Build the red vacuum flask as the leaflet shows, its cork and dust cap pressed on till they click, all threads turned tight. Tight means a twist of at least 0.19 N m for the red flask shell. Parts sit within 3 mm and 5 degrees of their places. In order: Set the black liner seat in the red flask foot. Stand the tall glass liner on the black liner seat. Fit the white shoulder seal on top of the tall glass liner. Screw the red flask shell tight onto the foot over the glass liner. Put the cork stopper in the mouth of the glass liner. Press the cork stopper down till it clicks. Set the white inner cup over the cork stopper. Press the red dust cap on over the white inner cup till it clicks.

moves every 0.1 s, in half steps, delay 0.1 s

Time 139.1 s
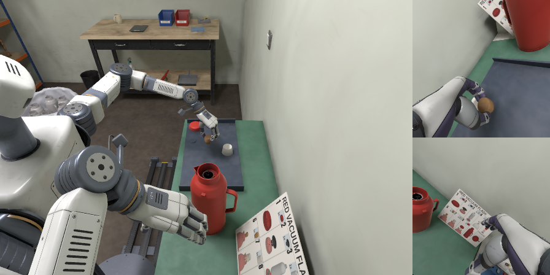C540 R479621313500600500600500505096t515488623i521606624m504606625r487607622l472604602e449600233 L497696472500600500415500553030t515477624i524432625m506433625r490458556l478458551e401624491

L502410414
L502412414
L505414414
L506414413499502502500e527480496
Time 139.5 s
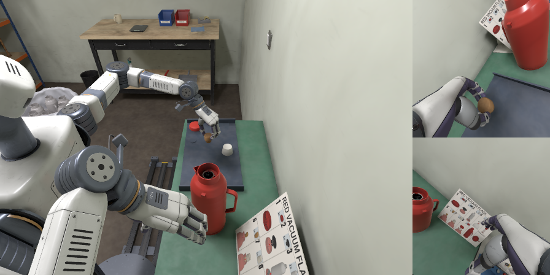C540 R479621313500600500600500505096t515488623i521606624m504606625r487607622l472604602e449600233 L498678456500600501415500553030t515477624i524432625m506433625r490457556l478458551e400622492

L506416413e533476493
L504418411e540476491
L504418408e548474488
L505420404
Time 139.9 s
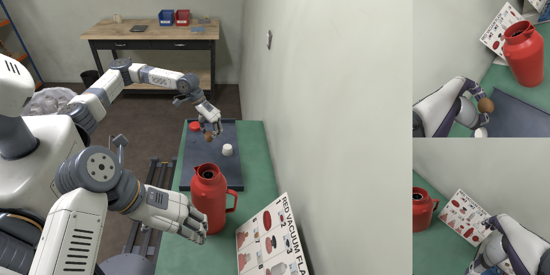C540 R479621313500600500600500505096t515488623i521606624m504606625r487607622l472604602e449600232 L499662438500600500416500554030t515477624i524432625m506433625r490457556l478458551e406618491

L505424401
L503432397
L502438394
L501448390e570456464
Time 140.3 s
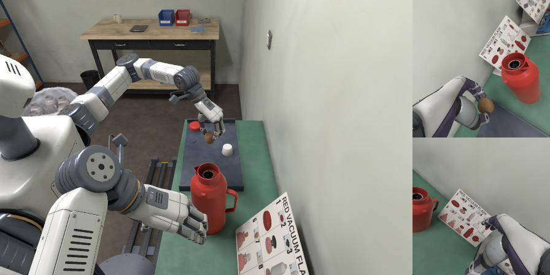C540 R479621313500600500600500505096t515488623i521606624m504606625r487607622l472604602e449600233 L499648419500600500416500554030t515477624i524432625m506433625r490457556l478458551e417612487

L499458386e571450457
L497474382
L494492380
L491508393
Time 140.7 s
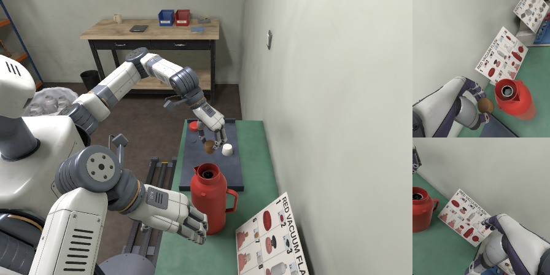C540 R479621313500600500600500505096t515488623i521606624m504606625r487607622l472604602e449600233 L499640396500600500416499554030t515477624i524432625m506433625r490457556l478458551e431603479

L489520414
L491520447
L496512476
hold
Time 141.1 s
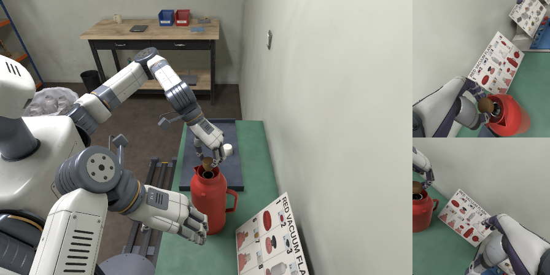C540 R479621313500600500600500505096t515488623i521606624m504606625r487607622l472604602e449600233 L497643381499600500416499554030t515477624i524432625m506433625r490457556l478458551e442600471

hold
L500500503500502500500
hold
hold
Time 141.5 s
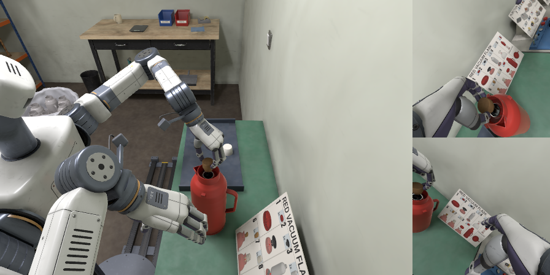C540 R479621313500600500600500506096t515488623i521606624m504606625r487607622l472604602e449600233 L497644381500600500416499554030t515477624i524432625m506433625r490457556l478458551e443600470

L499516502
L500532503
L500540503e500510503
L500538503
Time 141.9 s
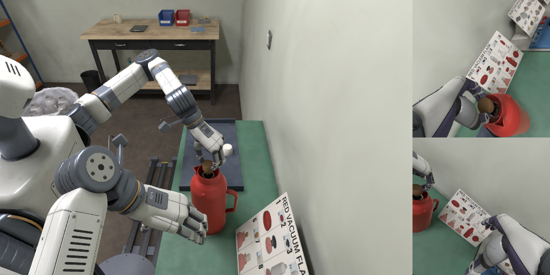C540 R479621313500600500600500506096t515488623i521606624m504606625r487607622l472604602e449600233 L497647382500600500416500554030t515477624i524432625m506433625r490457556l478458551e443602471

L499532502
L500526500
L500514500
hold
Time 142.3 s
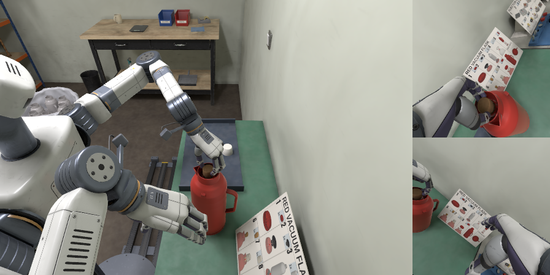C540 R479621313500600500600500506096t515488623i521606624m504606625r487607622l472604602e449600233 L497653382499600500416499554030t515477624i524432625m506433625r490457556l478458551e443604471

hold
hold
Lt502491498i499505499m500504499
L500498500t499500500i500501500m500501500
L500496500t500502500i500498500m500498500
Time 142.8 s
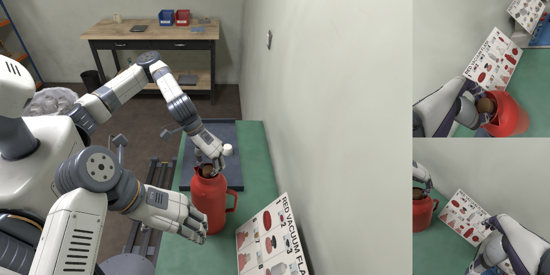C540 R479621313500600500600500505096t515488623i521606624m504606625r487607622l472604602e449600233 L497653382500600500416499554031t516478624i524432625m506433625r490457556l478458551e443604471

L500494500t500504500i500496500m500496500
L500488500t500504500i500493500m500492500r500501502l500501501
L500482500t500503500m500494500r500500504l501503503
L500478500t500501500r500501504l500501504
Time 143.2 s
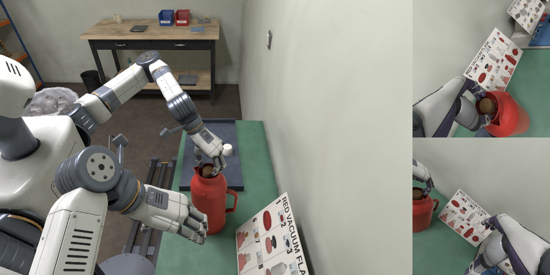C540 R479621313500600500600500505096t515488623i521606624m504606625r487607622l472604602e449600233 L497652382500600500416500554041t515482624i524426626m506426625r490457557l478459551e443604471

L500482500t500499500r500503504l500501503
L500488500r500503504l500499504
Lr500502504l501501504
Lr500500502l501501504
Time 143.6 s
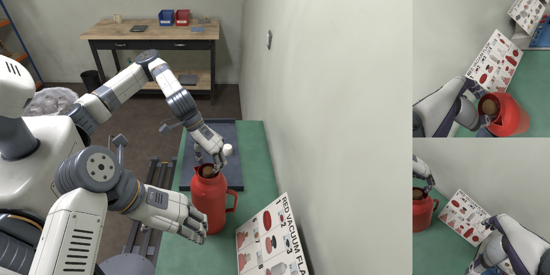C540 R479621313500600500600500506096t515488623i521606624m504606625r487607622l472604602e449600233 L497649382500600500416499554043t515482624i524424626m506425625r490460563l478460557e442602471

Lr500500502
hold
Lt500488500i499513500m500512500r500499502
L498502499
Lt500488500i500514500m500512500
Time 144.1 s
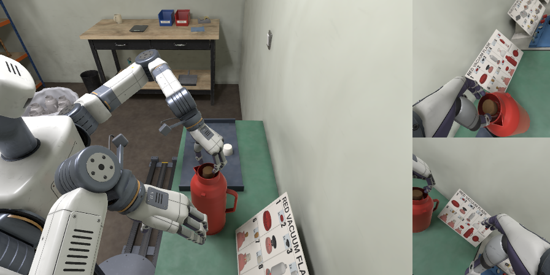C540 R479621313500600500600500506096t515488623i521606624m504606625r487607622l472604602e449600233 L497649382500600500416499554037t515479625i524427626m506427626r490460565l479461560e442602471

L500504500t500490500
Lt500497500i500505500m500505500
L500502500t500496500m500504500
L500502500t500496499i499504499m500503499r500500499
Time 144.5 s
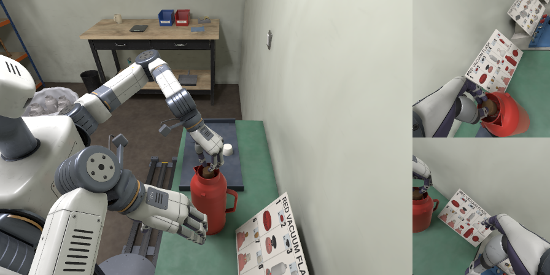C540 R479621313500600500600500506096t515488623i521606624m504606625r487607622l472604602e449600233 L497649382499600500416499554010t515466625i524441626m506440626r490460566l479461560e442603471

Lt500499500i500501500m500501500
L500504500t500499500m500501500
L500504500i500499500
L500506500
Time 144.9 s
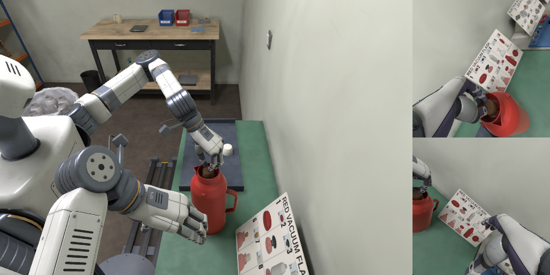C540 R479621313500600500600500506096t515488623i521606624m504606625r487607622l472604602e449600233 L497650382500600500416499554006t515464624i524443626m506442625r490460566l479461560e443603471

L500508500
L500510500
L500512500t500501500
L500514500
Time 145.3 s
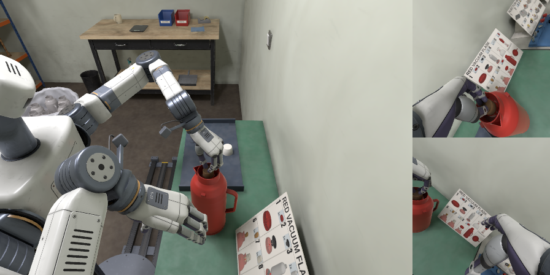C540 R479621313500600500600500506096t515488623i521606624m504606625r487607622l472604602e449600233 L497651382500600500416500554005t515463624i523443625m506443625r490460566l479461560e443603471

L499516502500500500500
L499520502
L500524503i501499500m500499500
L502526501
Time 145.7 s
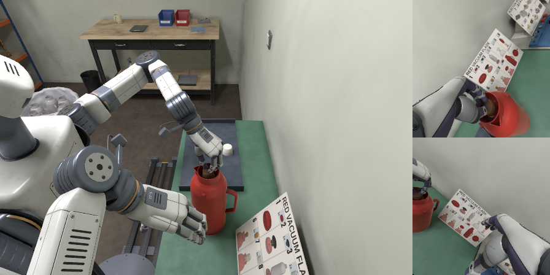C540 R478621313500600500600500506096t515488623i521606624m504606625r487607622l472604602e449600233 L497651382501600500416501554005t515464624i523443625m506443625r490460566l479461560e443604471

L502528501
L500530503
hold
L500528503m500499501
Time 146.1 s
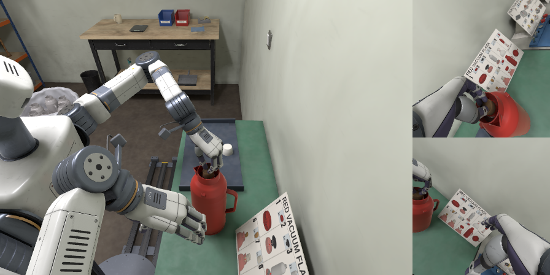C540 R478621313500600500600500506096t515488623i521606624m504606625r487607622l472604602e449600233 L497652382501600500416501554006t515464624i524443625m506443625r490460566l479461560e443604471

Li500499501
Lt499501501
L502524504t499508501i500491501m500492501
L505500509502500501500t499523500i501478500m500477500
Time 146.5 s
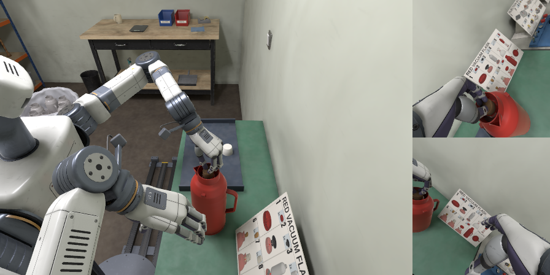C540 R478621313500600500600500505096t515488623i521606624m504606625r487607622l472604602e449600233 L497652382501600500416501554005t515463624i524443625m506443625r490460566l479461560e443604471

L515476522t500540499i501466499m500467499e487486507
L533472552t500543498i500457496m500461497
L547482582498498499500t500519499i499480499m500481499
L551506600t500502500i499497501m500497501
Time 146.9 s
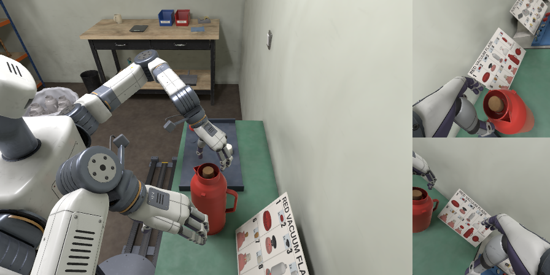C540 R479621313500600500600500506096t515488623i521606624m504606625r487607622l472604602e449600233 L501648388500600500416500554086t515504624i524402623m506403624r490460566l479461560e440603473

L552520605500498500500t500495501i500507502
L548536603m500504501
L542546601502498501500t500498500e468524523
L532558597
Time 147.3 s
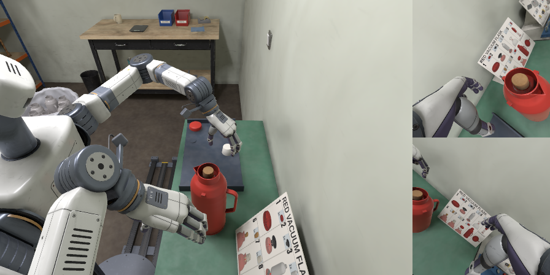C540 R479621313500600500600500506096t515488623i521606624m504606625r487607622l472604602e449600233 L511653408500600500415500553080t515501624i524406625m506406625r490460566l479461560e433609479

L523564596500498500500
L517574593
L514578591500498500500
L510582587
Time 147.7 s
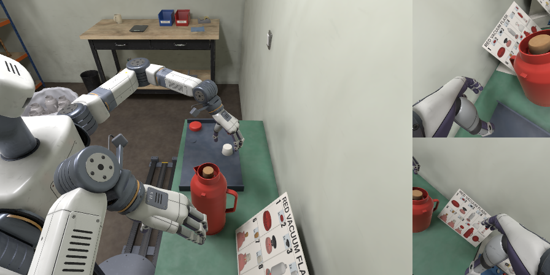C540 R479621313500600500600500506096t515488623i521606624m504606625r487607622l472604602e449600232 L516666427500600500415500553078t515500624i524407625m506406625r490460566l479461560e427615483

L507584585501498498500
L504584585e478524511
L504582585500498500500e484520507
L507582587500498500500e493524502
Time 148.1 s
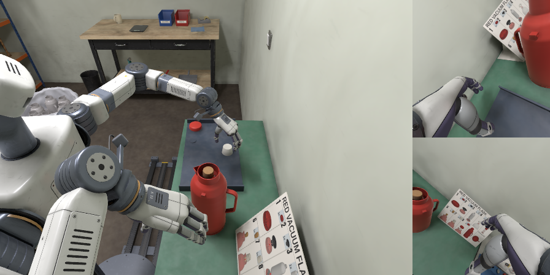C540 R479621313500600500600500506096t515488623i521606624m504606625r487607622l472604602e449600232 L517682444500600500414500552078t515500624i524407625m506406625r490460566l479461560e422621486

L508582589e497528500
L511578588500498500500e505528497
L512576591e511530493
L516570592501498498500e519534489
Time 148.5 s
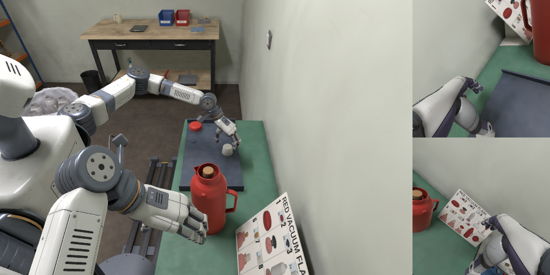C540 R479621313500600500600500505096t515488623i521606624m504606625r487607622l472604602e449600233 L519698461499600500414500551078t515500624i524407625m506406625r490460566l479461560e422626486

L518566593501498498500
L519556582
L516542564
L511522534
